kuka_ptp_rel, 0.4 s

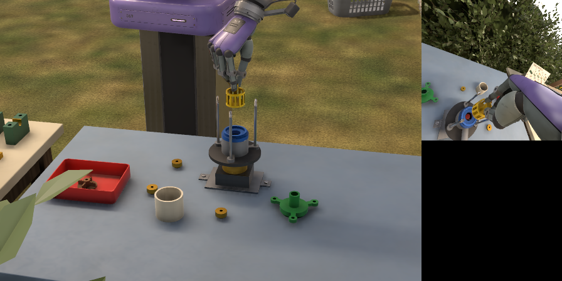R joints -47 94 111 -35 -83 74, 556 402 1039, 0 1 -100, 90 -43 -1, 0, tips 15 38 122, 24 59 122, 5 45 121, -8 28 64, -17 31 56. Torso joints 702. Base. Camera 1735 777 1561, -83 -30 -47, -33 94 -2

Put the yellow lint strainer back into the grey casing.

PTP_REL {A1 -0.02, A2 -4.52, A3 -0.6, A4 -0.45, A5 3.67, A6 2.68}
